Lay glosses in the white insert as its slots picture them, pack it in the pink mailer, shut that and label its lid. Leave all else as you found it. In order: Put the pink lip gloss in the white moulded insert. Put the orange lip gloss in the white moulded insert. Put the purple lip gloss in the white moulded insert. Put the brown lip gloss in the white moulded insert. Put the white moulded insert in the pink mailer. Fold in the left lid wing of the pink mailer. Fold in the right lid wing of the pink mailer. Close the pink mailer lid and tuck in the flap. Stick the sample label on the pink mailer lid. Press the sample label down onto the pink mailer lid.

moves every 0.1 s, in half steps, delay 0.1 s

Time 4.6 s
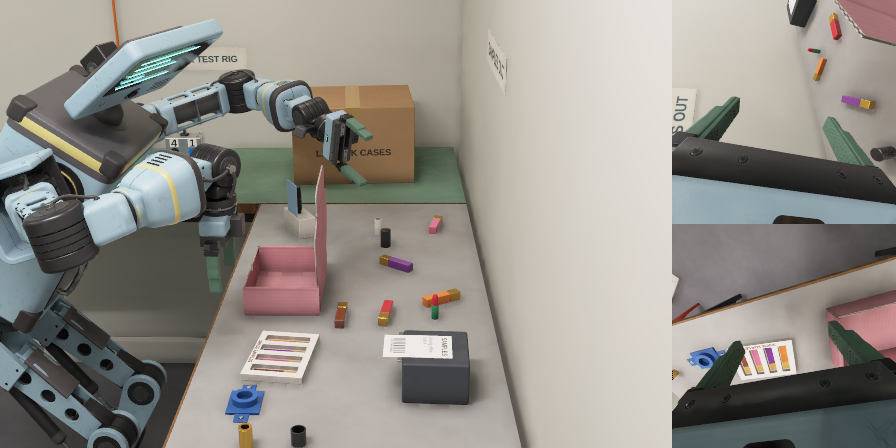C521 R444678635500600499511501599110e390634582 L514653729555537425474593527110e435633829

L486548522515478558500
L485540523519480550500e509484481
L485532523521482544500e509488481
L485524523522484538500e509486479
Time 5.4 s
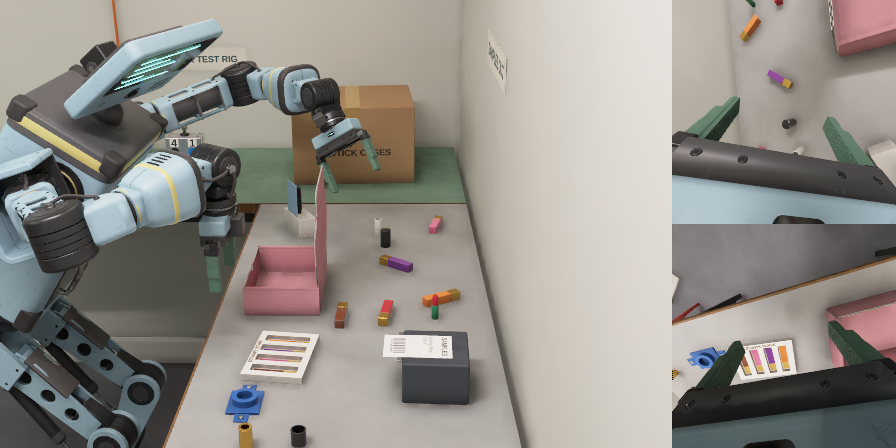C521 R444678635500600499511501599110e390634582 L508664738534584457420550534110e439626820

L485492520524492520500e510480469
L485488520524494520500e507478468
L484488519523494518500e508486470
L483486517520494518500
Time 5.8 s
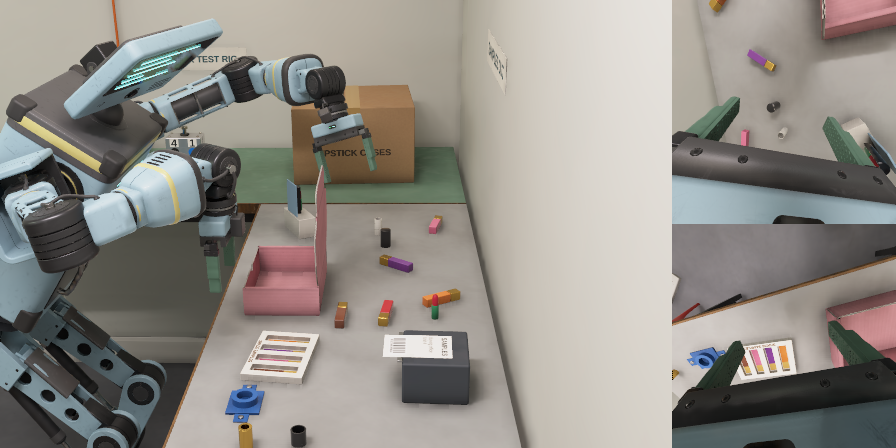C521 R444678635500600499511501599110e390634582 L505662743522594473412531536110e441622813

L480486517519494516500
L480482514518496514500
L482482513516496513500
L484482512514496512500
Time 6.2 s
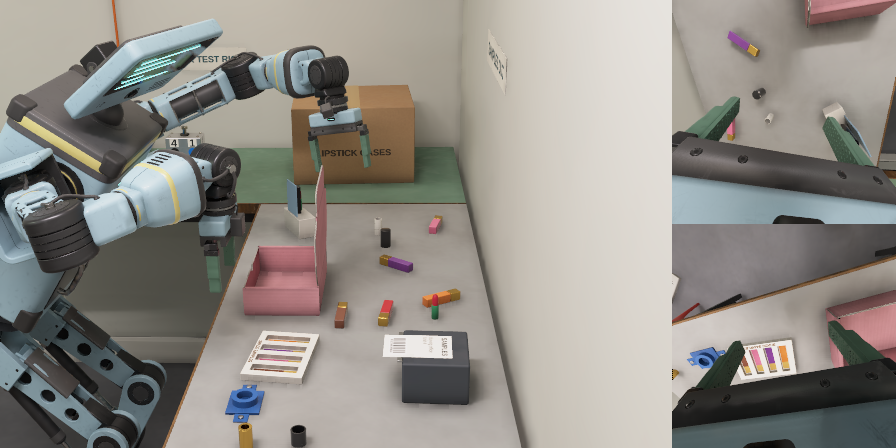C521 R444678635500600499511501599110e390634582 L501658746512598486408516536110e442618808

L483484510514496512500
L484484509513496511500e503498483
L486486508511496509500
L489490508509498509500
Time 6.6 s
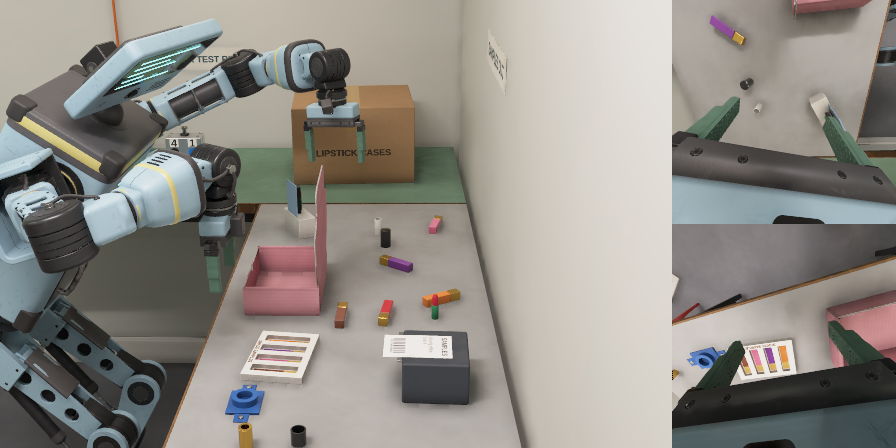C521 R444678635500600499511501599110e390634582 L497655748504600496406505534110e442617804

L490488507506498505500
L491490504505500504500
L494494502504500502500
L497498502502500503500
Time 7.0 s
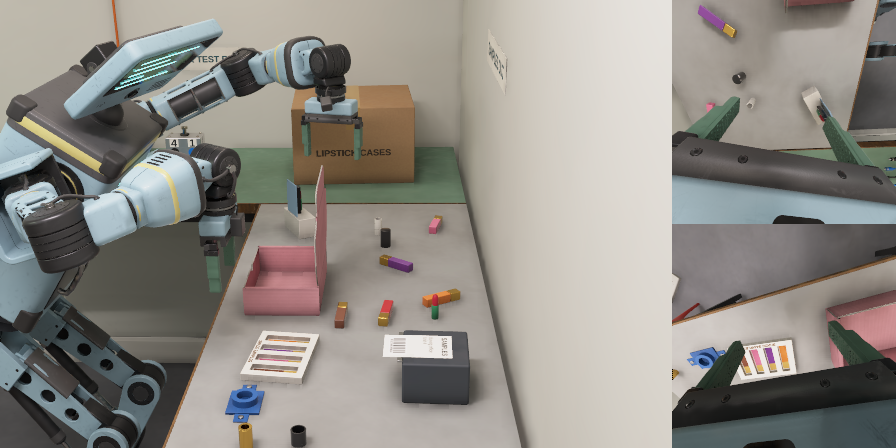C521 R444678635500600499511501599110e390634582 L495653749501600500406501534110e442615803

hold
L500500500
hold
hold
R506498488500500500484
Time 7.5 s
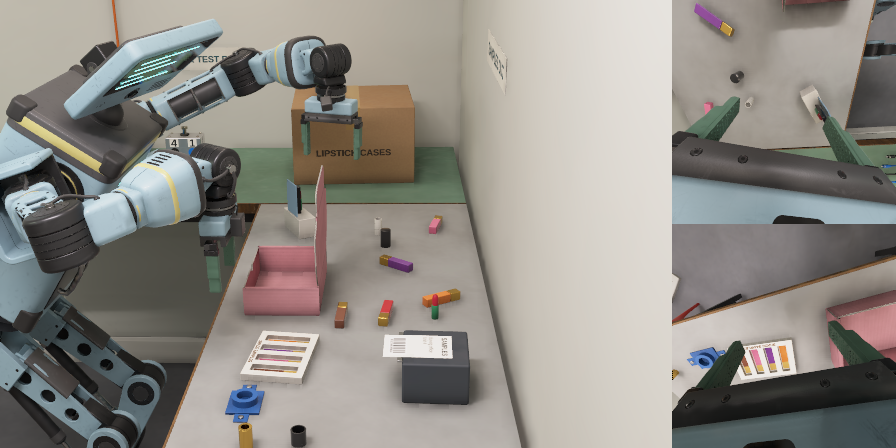C521 R444678635500600499511501599110e390634582 L495653749500600500406500534110e442615802

R516496474500500500460
R528494456500500500460
R535492446500500500460
R531492451500500500460
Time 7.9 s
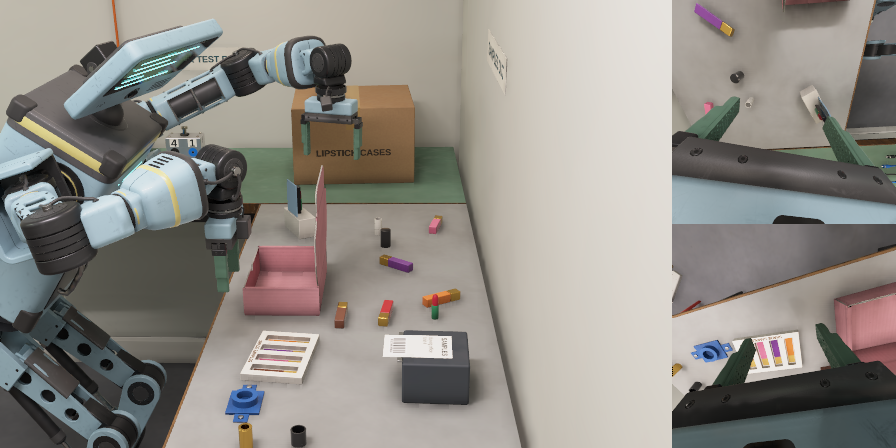C521 R449676627500600500510500599066e389635582 L495653749500600500406500534110e442615802

R522494465500500500472
R510498483
hold
R500500500
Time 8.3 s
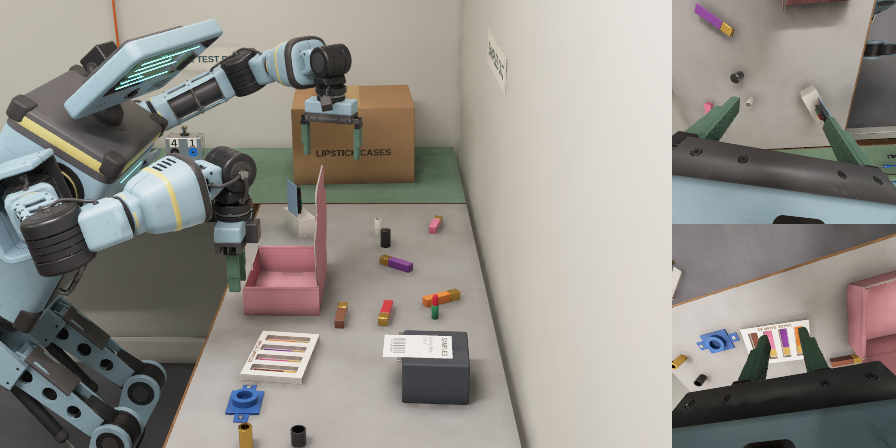C521 R452676623500600500510500599038e389635582 L495653749500600500406500534110e442615802

hold
B501500500
B507500501
B520500503
B535500505
B547500507
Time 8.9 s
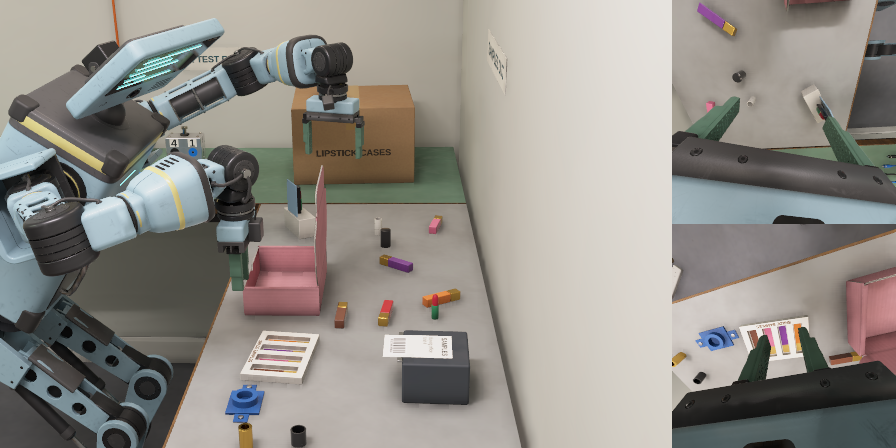C521 R457675623500600500510500600038e397635581 L499652749501600500406501533110e449615802

B555500508
B560500509
B560501509
B557501509
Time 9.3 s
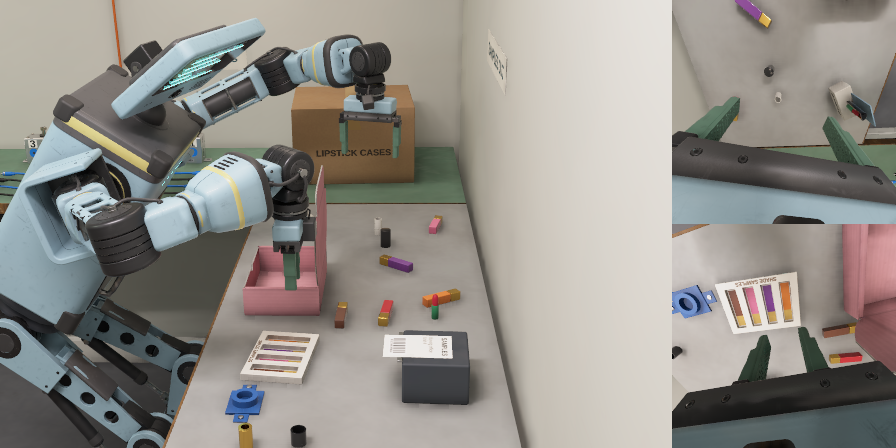C521 R484675623500600500507500600038e426635580 L523653751500600500405500531110e472615803

B551500508
B541500506
B528500504
B513500502
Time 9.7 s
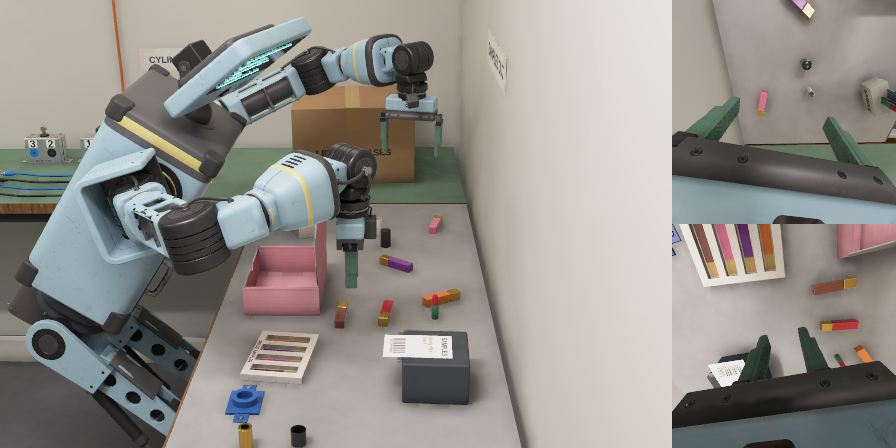C521 R507676624499600500505500600038e447635580 L544654753500600500404500529110e489615803

hold
hold
hold
hold
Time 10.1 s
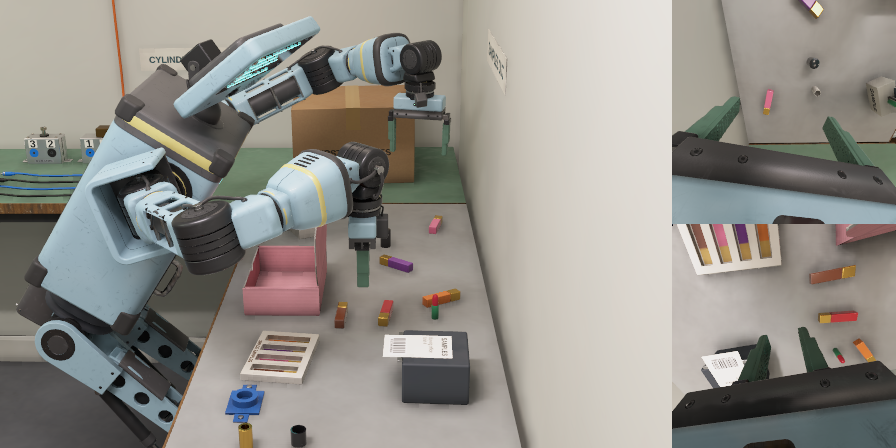C521 R508675625500600500505500600038e447635580 L544653753500600500404500529110e489615803

hold
hold
hold
R510504510500496500500 L503510505500500500495
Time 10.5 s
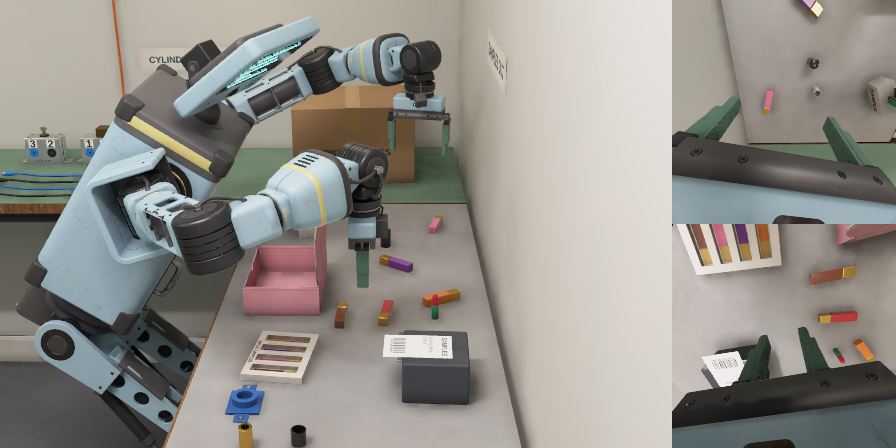C521 R508675625500600500505500600038e448635580 L545653753500600500404500529110e489615803

R522510524500492500500 L508524511500500500481
R540518543500486500500 L515546521
R556522558500480500500 L523564528500500500481
R566528568500476500500 L527576535
